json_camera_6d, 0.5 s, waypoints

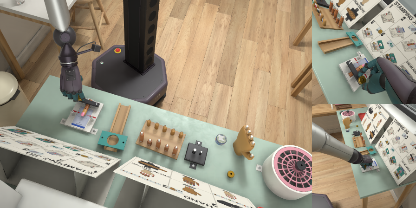R -294 -28 1047, -7 54 84, 17 84 -52, 3, tips 2 33 124, 27 57 125, 7 45 70, -10 41 62, -21 40 56. Base. Camera 942, 7 -53 -84
{"arm": {"position": [-0.294, -0.028, 1.047], "rotation": [0.983, -0.107, 0.150, 0.171, 0.837, -0.519], "gripper": 0.003, "thumb": [0.002, 0.033, 0.124], "index": [0.027, 0.057, 0.125], "middle": [0.007, 0.045, 0.070], "ring": [-0.010, 0.041, 0.062], "little": [-0.021, 0.040, 0.056]}, "base": [0.000, 0.000, 0.000]}

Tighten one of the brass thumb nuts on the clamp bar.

{"arm": {"position": [-0.294, -0.028, 1.047], "rotation": [0.983, -0.105, 0.150, 0.168, 0.838, -0.520], "gripper": 0.013, "thumb": [0.007, 0.025, 0.124], "index": [0.022, 0.066, 0.125], "middle": [0.007, 0.045, 0.069], "ring": [-0.010, 0.041, 0.061], "little": [-0.021, 0.040, 0.056]}, "base": [0.000, 0.000, 0.000]}
